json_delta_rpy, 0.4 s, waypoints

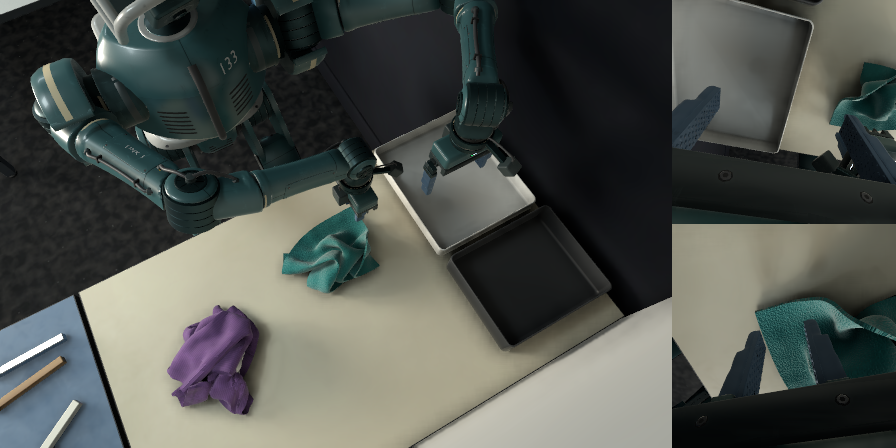R 344 193 824, 0 0 -100, 100 -1 0, 37. L 445 349 998, 0 0 -100, 0 -100 0, 110. Base. Camera 747 -44 1807, -36 17 -92, 47 88 -2

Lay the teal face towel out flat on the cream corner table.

{"right": {"position": {"x": -2.8, "y": -3.7, "z": -46.2}, "rotation": {"roll": 0.0, "pitch": 0.0, "yaw": 0.1}}, "base": {"forward": -0.1, "left": 0.0, "turn_left": 0.0}}
